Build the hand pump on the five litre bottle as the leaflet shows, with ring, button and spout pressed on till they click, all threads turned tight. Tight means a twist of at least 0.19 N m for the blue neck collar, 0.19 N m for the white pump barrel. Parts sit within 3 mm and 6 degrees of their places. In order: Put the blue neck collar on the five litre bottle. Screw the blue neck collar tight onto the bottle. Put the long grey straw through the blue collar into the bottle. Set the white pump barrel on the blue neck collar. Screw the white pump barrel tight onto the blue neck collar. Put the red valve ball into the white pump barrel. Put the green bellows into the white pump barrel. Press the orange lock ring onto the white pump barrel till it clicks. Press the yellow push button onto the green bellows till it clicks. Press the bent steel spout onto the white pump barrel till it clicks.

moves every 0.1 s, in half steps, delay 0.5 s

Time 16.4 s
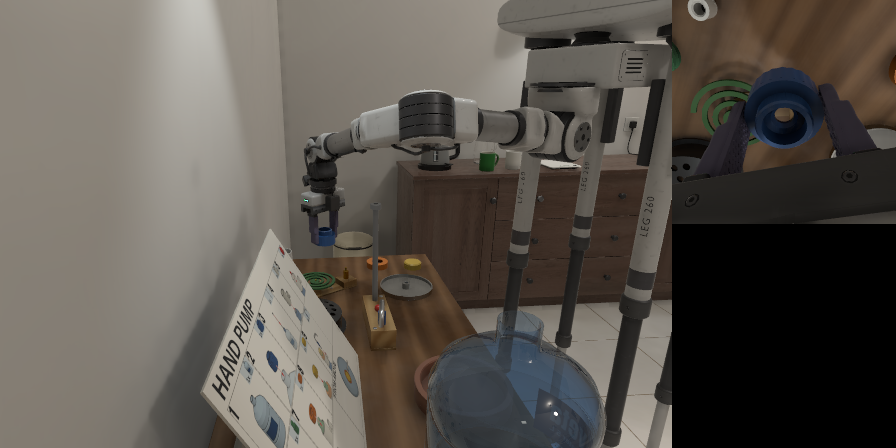C518 R490597514499600501566500575055e542514440

R520458407500462500500
R523456407500462500500
R523456407500460500500
R526458409500460500500e566502455
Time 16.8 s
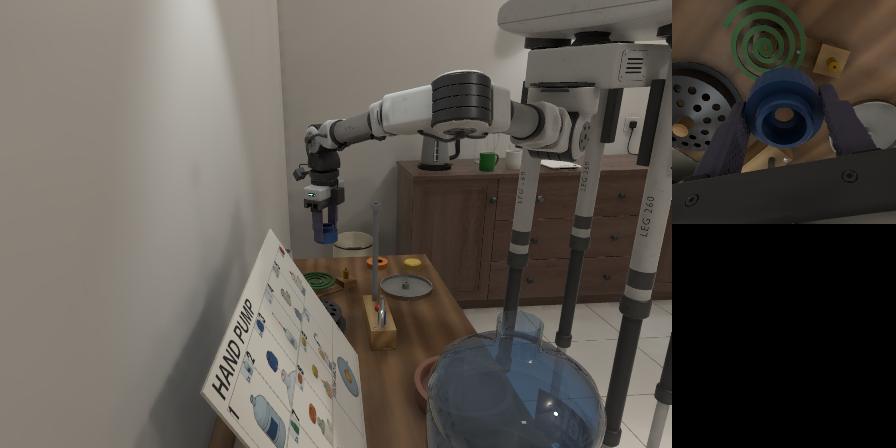C518 R492587494499600500542500591055e554507427

R530458410500462497500e568508456
R531460408500462497500e568492466
R533458410498460499500e568496469
R536456412500460500500e568508469
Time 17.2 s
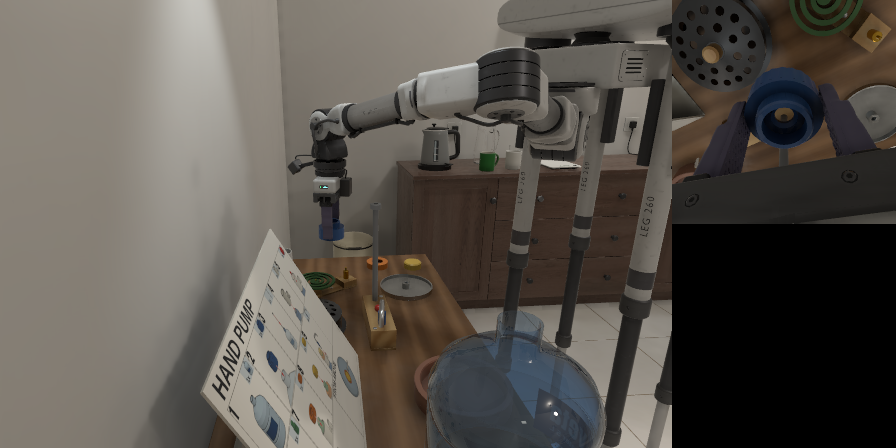C518 R496579477499600500518500598055e565502419

R539460412500462500500e571498476
R541460413500462500500e569484484
R541462413498462499500
R539464412498460499500e560500487
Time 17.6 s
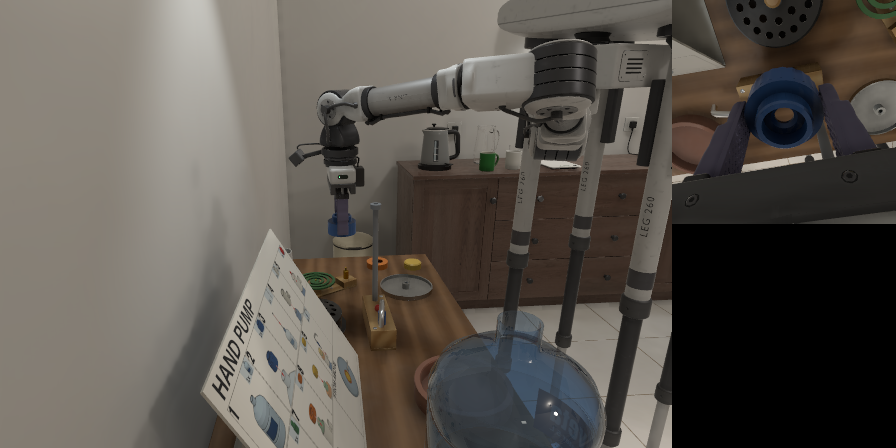C518 R502570457500600500489500599055e580501411

R539470409500460500500e555518484
R537474405500460500500e551512488
R537478405500462500500
R537480405498462499500
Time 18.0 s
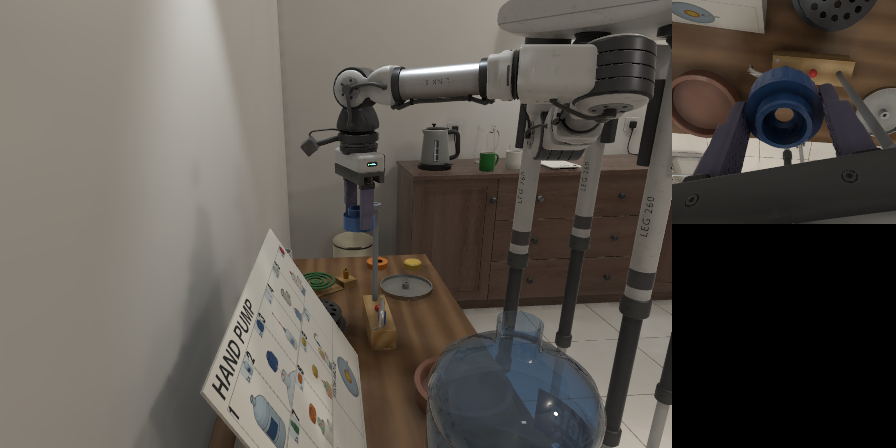C518 R511560436500600500457499590055e598499405

R533486402498460499500
R532490401500460500500
R532492401500462500500
R530494400498462499500
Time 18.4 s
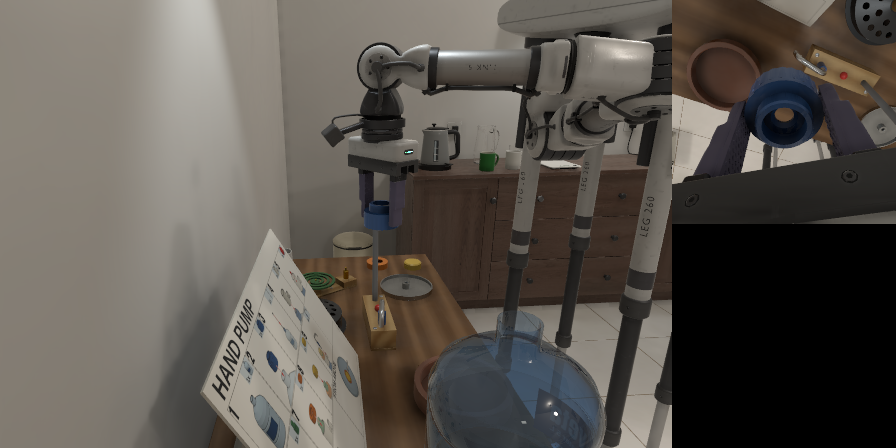C518 R517555418500600500435499576055e607501403

R527500400498460499500
R526504399500460500500
R527504400500462500500
R526504402498462499500
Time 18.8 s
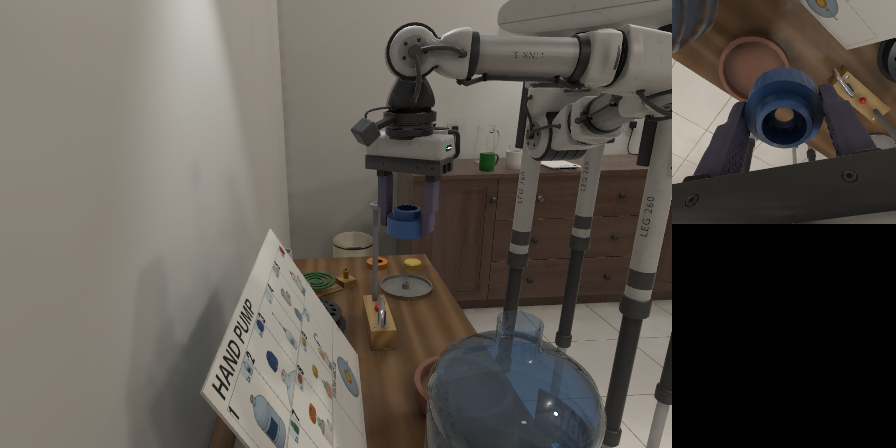C518 R525551395500600501414499552055e616500403

R522504414498466499500
R517504430500474500500
R509502462499486502500
R504500488
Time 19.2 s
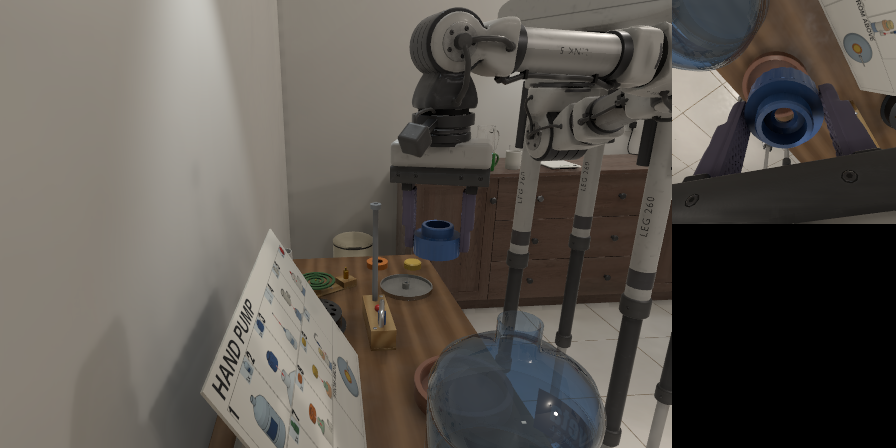C518 R530551376500600501404500528055e617501402

R500498500498500499500
hold
hold
R521504486
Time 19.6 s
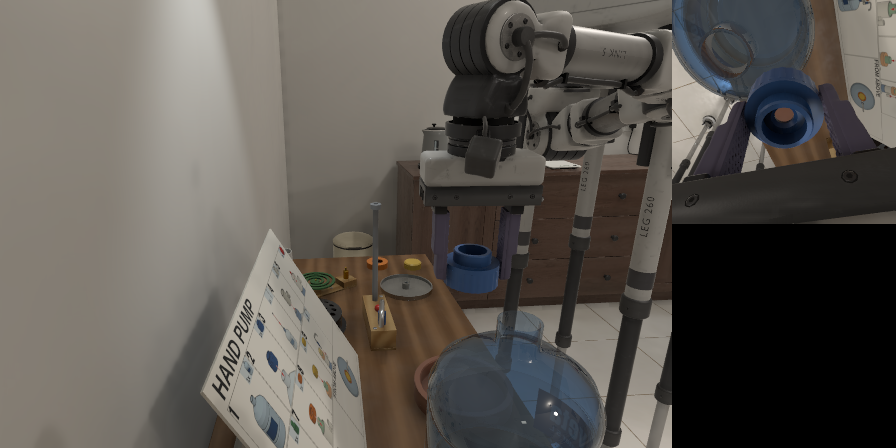C518 R535552356500600501400500502055e613503402

R542508471
R548516466
R537522470
R522526481
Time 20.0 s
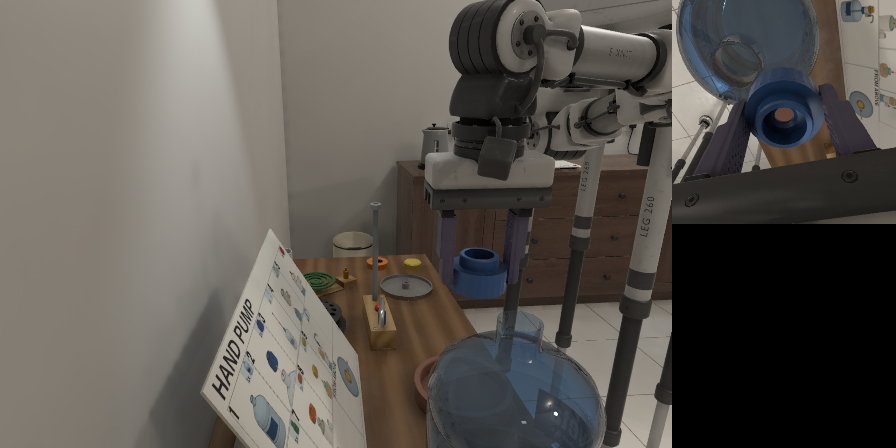C518 R536551356500600500400500502055e613503402

R508526493
R500526500
R500526500
R500516500
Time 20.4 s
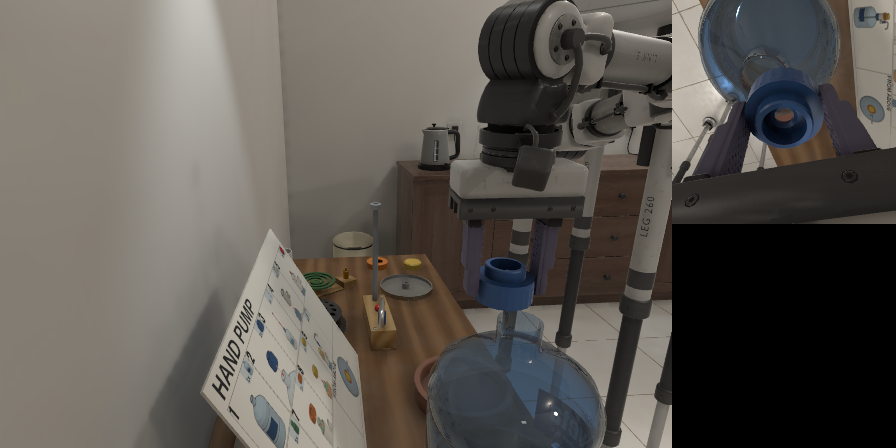C518 R543554350500600500400500502055e618505401

hold
hold
R500504500500542500500
R499504502500586500500
